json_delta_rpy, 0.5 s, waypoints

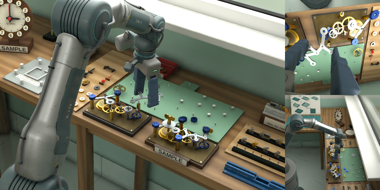R 602 -64 77, 5 8 -100, 62 78 10, 67. Base. Camera -617 -439 934, 79 24 -56, 32 -95 5

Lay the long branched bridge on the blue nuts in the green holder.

{"arm": {"position": {"x": 31.6, "y": -97.6, "z": -36.1}, "rotation": {"roll": -0.3, "pitch": 0.0, "yaw": 0.0}, "grip": 0.70}, "base": {"forward": 0.0, "left": -0.2, "turn_left": 0.0}}
